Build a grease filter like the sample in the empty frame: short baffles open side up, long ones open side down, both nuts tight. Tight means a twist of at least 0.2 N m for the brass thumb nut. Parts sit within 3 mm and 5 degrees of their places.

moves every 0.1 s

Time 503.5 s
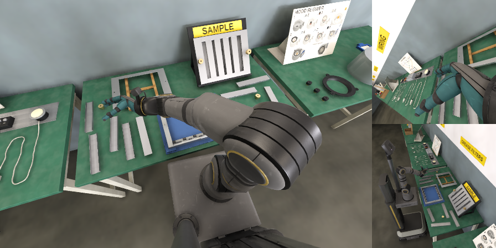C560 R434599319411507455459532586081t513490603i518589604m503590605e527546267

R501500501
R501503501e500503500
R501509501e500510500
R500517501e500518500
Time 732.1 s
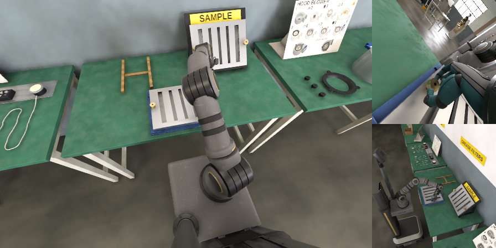C560 R534643372500600500543500410013t514522591i514557592m506538553e511573320

R500499501500470500500t500498500i500501500
R500499500500455500500t500497500i500502500
R500500500500446500500i500502500
R500500500500440499500t499497500i499503499
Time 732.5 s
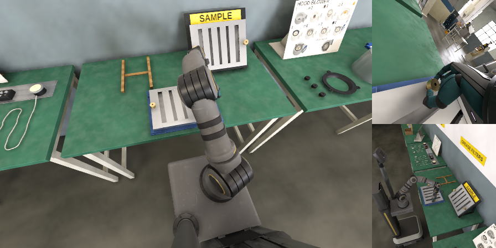C560 R534643372499600500575501434016t514520591i514559592m506538553e508567312

R501500500500438499500
R501499499500437499500m500499504
R501499499500437500500t500499500i500501500m500499506
R500500500500437500500m500499506
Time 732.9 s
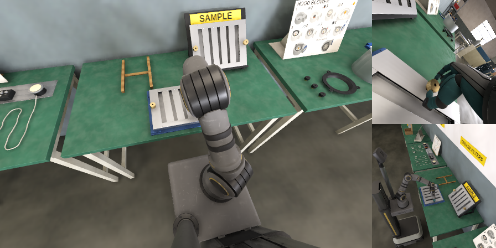C560 R534643372500600500599500516019t513517591i514562592m506537556e512555298

R500500500500438500500m500500505
R500501500500438500500
R500500500500441500500m500500502
R500500500500453500500
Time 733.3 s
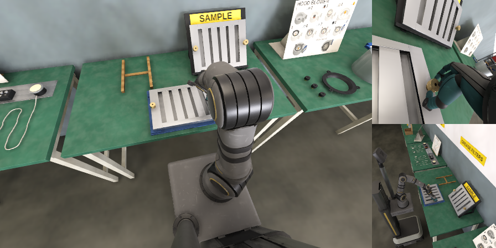C560 R534643372501600500558500582020t513517591i514562592m506536561e524548287

R501499500500467500500m500500501
R501500500500477501500
R501500501500480501500
R501500501500480500500
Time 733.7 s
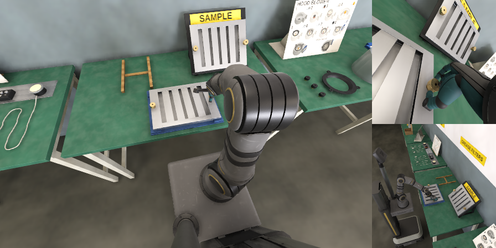C560 R534643372500600500524500597020t513517591i514562592m506536562e529547285

R501500501500480500500
R501500500500480500500
R501499500500481500500
R501499501500481500500
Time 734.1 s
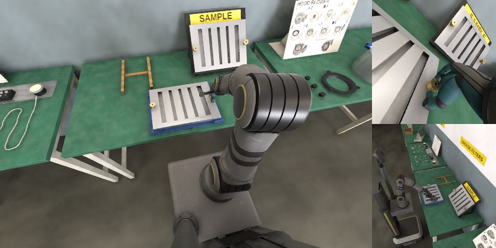C560 R534643372501600500500500600020t513517591i514562592m506536562e534547285

R500499501500481500500e514501503
R499500501500481501500
R500499501500481501500
R500499501500476501500
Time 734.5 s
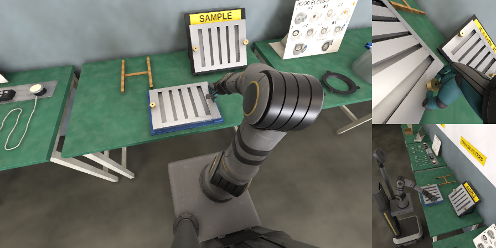C560 R534643372500600500476500597020t513517591i514562592m506536562e538547286

R500499501500462500500
R500500502501449500500e529511522
R500500502501440500500
R501500501500438501500
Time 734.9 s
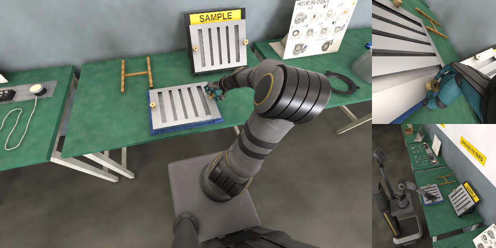C560 R533643373500600501427500569020t513517591i514562592m506536562e547551293

R501500500499438500500
R501501500499438500500
R501501500500438500500
R500501500500438500500
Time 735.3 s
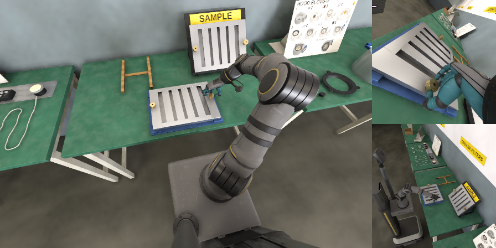C560 R533643372499600501400499496020t513517591i514562592m506536562e556561307

R500501500499438499500
R500501500499438499500
R499500500499438499500
R499500500500445499500
